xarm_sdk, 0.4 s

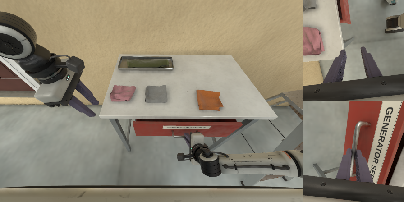R 390 -197 692, 65 0 -76, 76 0 65, 12. L 386 214 982, 9 -14 -99, -100 -1 -9, 38. Base. Head 0 52. Camera 147 0 1329, 62 0 -79, 0 -100 0
right.set_servo_cartesian([389.8, -197.0, 692.3, 139.3, 0.0, 90.0])
right.set_gripper_position(79)
left.set_servo_cartesian([386.0, 213.7, 981.7, -174.9, -8.0, -90.3])
left.set_gripper_position(255)
base.move(0.0, 0.0, 0.0)
head.move(0.1, 51.9)

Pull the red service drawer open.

right.set_servo_cartesian([350.6, -198.0, 692.1, 145.3, -0.4, 89.5])
right.set_gripper_position(39)
left.set_servo_cartesian([385.1, 213.6, 982.3, -174.8, -8.0, -90.3])
base.move(0.2, 0.0, 0.0)
head.move(0.1, 52.1)
